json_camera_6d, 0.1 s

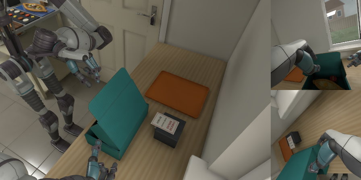R -105 241 637, 22 -52 83, 40 82 41, 71, tips 21 -4 153, 21 120 155, 9 54 93. L -172 -35 706, 44 85 29, -86 31 41, 11, tips 22 -36 153, 23 -81 155, 9 -55 93. Base. Camera 783, 3 -68 -74
{"right": {"position": [-0.105, 0.241, 0.637], "rotation": [0.889, -0.245, -0.388, 0.404, 0.818, 0.410], "gripper": 0.071, "thumb": [0.021, -0.004, 0.153], "index": [0.021, 0.120, 0.155], "middle": [0.009, 0.054, 0.093]}, "left": {"position": [-0.172, -0.035, 0.706], "rotation": [-0.256, 0.431, -0.865, -0.859, 0.309, 0.408], "gripper": 0.011, "thumb": [0.022, -0.036, 0.153], "index": [0.023, -0.081, 0.155], "middle": [0.009, -0.055, 0.093]}, "base": [0.000, 0.000, 0.000]}

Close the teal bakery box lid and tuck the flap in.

{"right": {"position": [-0.091, 0.234, 0.652], "rotation": [0.905, -0.273, -0.327, 0.408, 0.775, 0.482], "gripper": 0.071, "thumb": [0.021, -0.004, 0.153], "index": [0.021, 0.121, 0.155], "middle": [0.009, 0.054, 0.092]}, "left": {"position": [-0.178, -0.019, 0.664], "rotation": [-0.351, 0.527, -0.774, -0.825, 0.218, 0.522], "gripper": 0.011, "thumb": [0.022, -0.036, 0.153], "index": [0.023, -0.080, 0.155], "middle": [0.009, -0.055, 0.093]}, "base": [0.000, 0.000, 0.000]}
